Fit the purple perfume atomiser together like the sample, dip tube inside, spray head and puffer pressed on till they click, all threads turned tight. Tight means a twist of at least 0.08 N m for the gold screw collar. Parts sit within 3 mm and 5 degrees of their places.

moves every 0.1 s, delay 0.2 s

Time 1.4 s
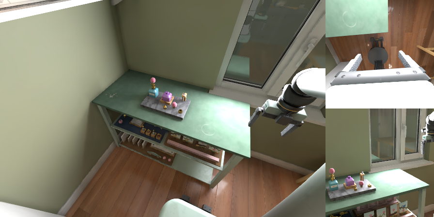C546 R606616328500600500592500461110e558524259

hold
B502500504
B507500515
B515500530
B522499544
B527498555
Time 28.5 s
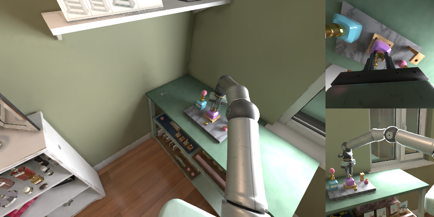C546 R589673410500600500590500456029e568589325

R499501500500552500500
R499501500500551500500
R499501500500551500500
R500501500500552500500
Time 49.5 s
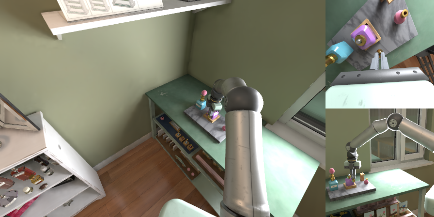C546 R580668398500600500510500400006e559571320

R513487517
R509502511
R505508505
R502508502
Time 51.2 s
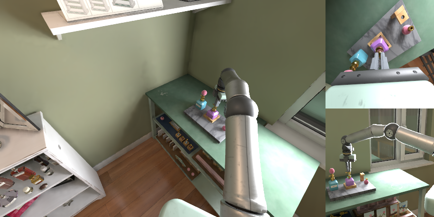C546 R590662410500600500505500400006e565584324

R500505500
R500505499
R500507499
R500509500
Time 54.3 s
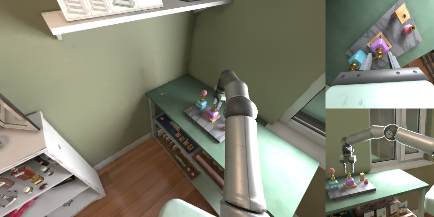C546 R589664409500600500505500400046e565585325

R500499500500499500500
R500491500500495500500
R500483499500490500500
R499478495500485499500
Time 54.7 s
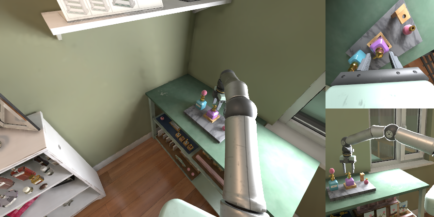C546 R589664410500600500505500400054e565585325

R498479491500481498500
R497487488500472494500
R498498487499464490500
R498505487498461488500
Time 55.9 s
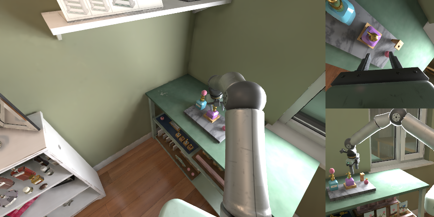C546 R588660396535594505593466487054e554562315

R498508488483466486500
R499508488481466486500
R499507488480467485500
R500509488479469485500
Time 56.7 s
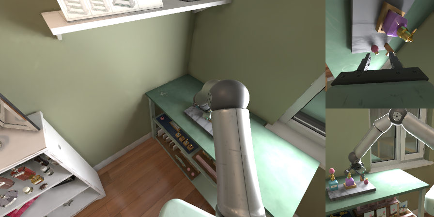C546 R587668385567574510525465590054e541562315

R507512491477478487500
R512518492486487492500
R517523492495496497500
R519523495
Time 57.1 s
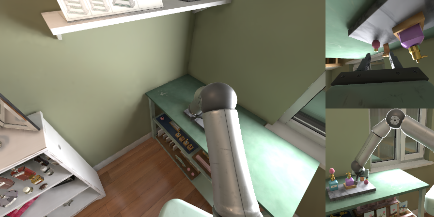C546 R589672382577563512489495599054e537566317

R518518499
R513511501
R508507501
R504503500
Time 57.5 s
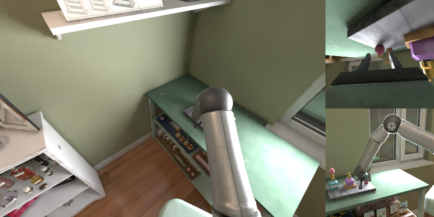C546 R597681380578561512485501599054e539572321

R502501500
R501500500
hold
hold
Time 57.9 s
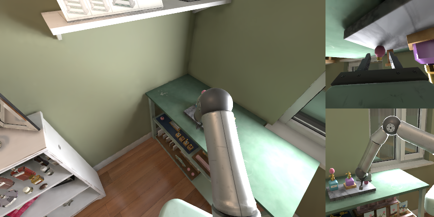C546 R599683380578562512485500599054e540574322

hold
R504504500
R509508501
R512511502
R512511502
R509508502
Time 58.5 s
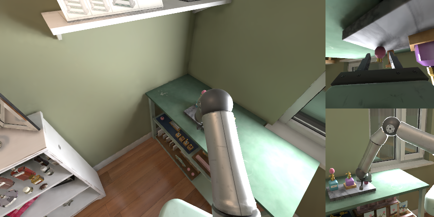C546 R601685380578562511485500599054e541575323

R506505501
hold
hold
R500500500500500500460
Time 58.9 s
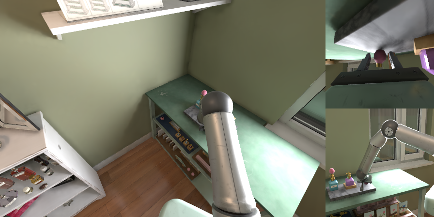C546 R606689381578562512485500599054e543579324

R500500500500500500460
R500500500500500500460
R500500500500500500490
R500500500500500500490
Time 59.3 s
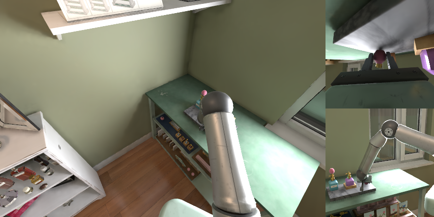C546 R606689381578562512485500599035e543579324

R500500500500500500490
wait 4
R500499500500501503500
R499497499499503507500
R497494498498504513500
R495493496498506518500
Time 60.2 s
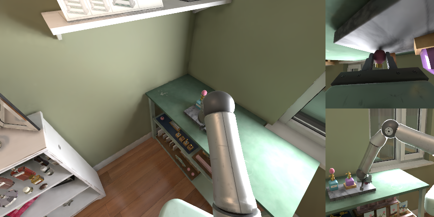C546 R606688381576564510486500599035e544578324

R494494495499507522500
R492497494499508524500
R491499494499508526500
R489500493500509529500
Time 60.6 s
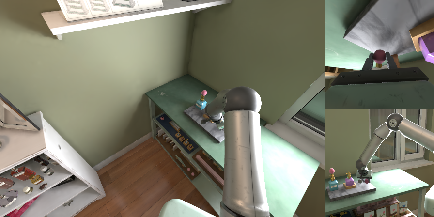C546 R603686379556583503496500600035e558570319

R489501492502510530500
R489501492503510530500
R488501493504509530500
R488501493504509530500
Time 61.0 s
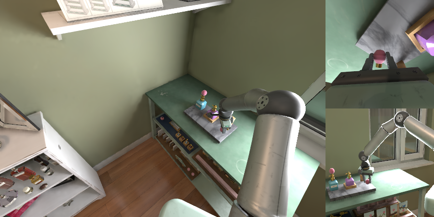C546 R599686376517598499510500600035e579567311

R489501493505509529500
R490502494506509527500
R491503495506508525500
R492504496506508523500
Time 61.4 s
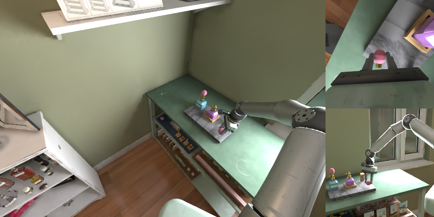C546 R594686373475597506523500597035e601572300

R494505497506507519500
R496505498505505515500
R498505499503502508500
R500505499501501503500
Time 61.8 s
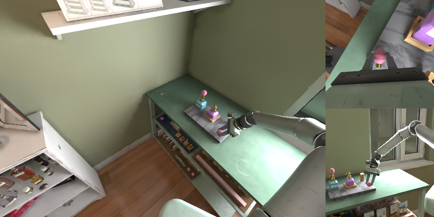C546 R591687372448583518534500594035e617583289

R500504499
R500503500
R500502500
hold
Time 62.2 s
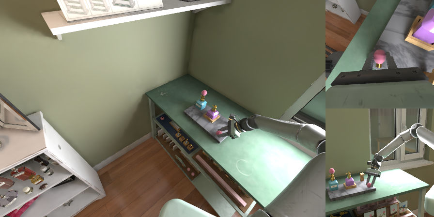C546 R591689371444580521535500594035e621588287

hold
R500501500500500500519
hold
hold
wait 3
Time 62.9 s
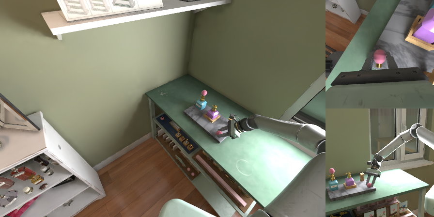C546 R591690371444580521535500594054e621588287

R500499500499500498500
R500498500498500494500
R499497500496500488500
R499496500494500483500
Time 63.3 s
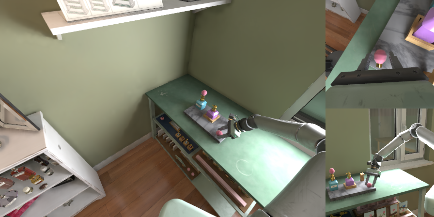C546 R591689371446582520535500594054e621588287

R500495500492500480500
R500496500491501477500
R500497500490501474500
R499497500489500472500
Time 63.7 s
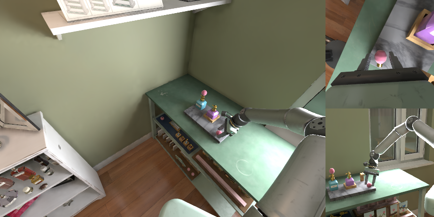C546 R591688371469595511535500594054e609575295

R500498501488500471500
R500498501488501470500
R499497500488501469500e436506529
R499497500488500469500
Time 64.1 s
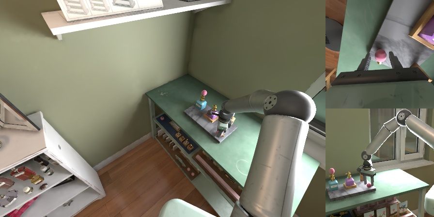C546 R591687371510599495536501593054e582565308

R500498501488500470500
R499499500488501471500
R499500500489501473500
R500501500490500476500
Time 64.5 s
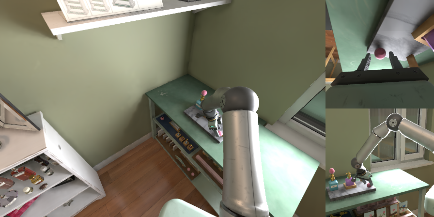C546 R590685372552583479537500593054e556571320

R500502500491500479500
R499503499493500482500
R499503500495500488500
R500502500
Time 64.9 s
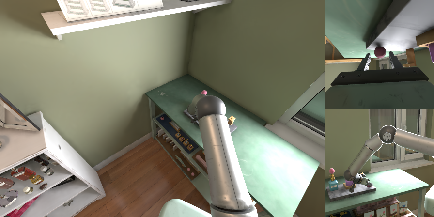C546 R590686372578554468538500593054e538589328

hold
R501501499
hold
hold
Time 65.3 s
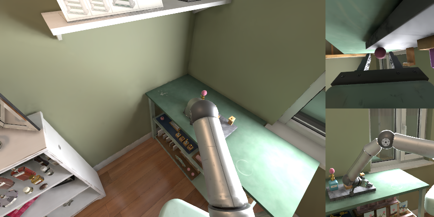C546 R590686372580550467538500593054e537592329

R500500500500500499500
hold
hold
R505503499500503501500
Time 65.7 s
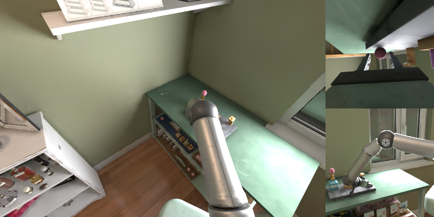C546 R590687372580550467538500593054e536592329

R508506497500506501500
R508506497500506500500
R505505498500505500500
R504503499
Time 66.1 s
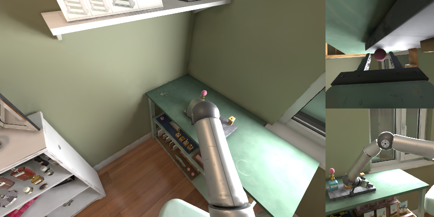C546 R592688371578550463543500590054e538594329

hold
hold
R499500500500500500460
R500500500500500500460
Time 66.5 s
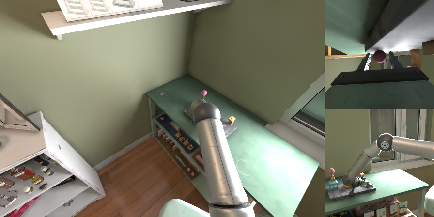C546 R594689371577550460546500589054e540597330

R500500500500500500461
R500500500
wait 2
R500492500
R500482501501500499500
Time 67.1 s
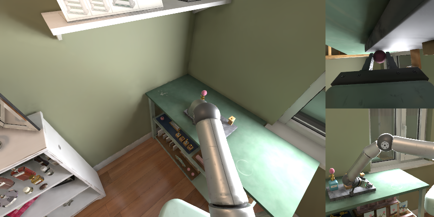C546 R593689371577550460546500589035e540597330

R500469505
R500462510502501501500
R500465515509502510500
R499474521517502520500
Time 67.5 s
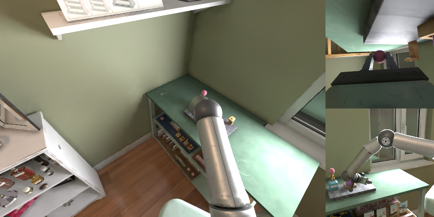C546 R593680372577550461546499589035e540591329

R497480526521502525500
R496482530522503526500
R496483531521503526500
R496482532521503527500
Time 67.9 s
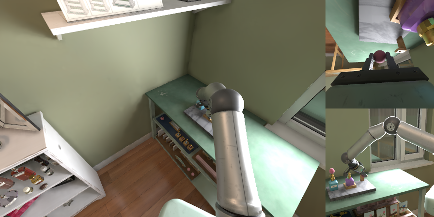C546 R592668382557578475551491586035e549575323

R495482533521504528500
R495480533520504528500
R495480533519504528500
R495480532518504527500
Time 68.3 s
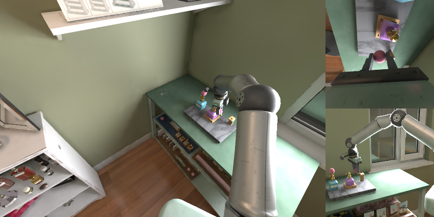C546 R590659398515599504561488578035e569565313

R496486527514503523500
R497494521510502517500
R499502513506501509500
R500505505
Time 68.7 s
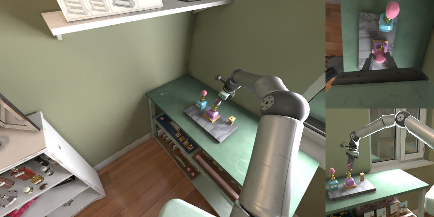C546 R588653408485596523567493574035e581567310

R499505500
hold
R500501500
R500501500
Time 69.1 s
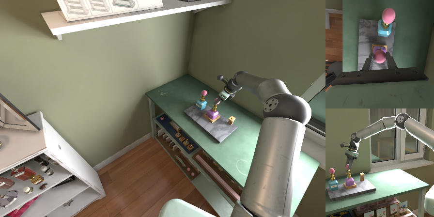C546 R588654411480594527568494573035e585570310

hold
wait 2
R500501500
R501503500
R501505500
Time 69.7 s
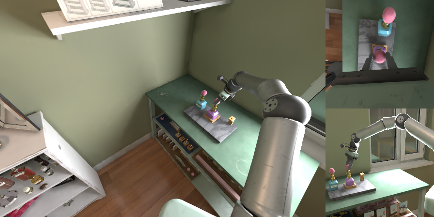C546 R588655411480594527568494573035e585570310

R501505500
R500506500
R500506500
R500506500
